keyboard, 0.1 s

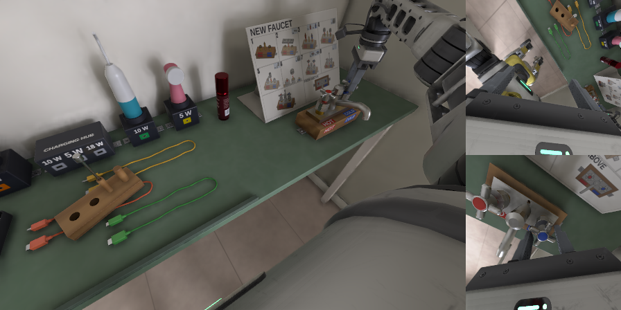R 386 329 582, 0 100 0, 24 0 97, 43. L -172 -64 77, 0 100 0, 28 0 96, 110. Base. Head -30 50. Camera 464, 0 77 64, 100 0 0

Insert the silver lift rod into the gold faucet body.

R> a2 r13 s1
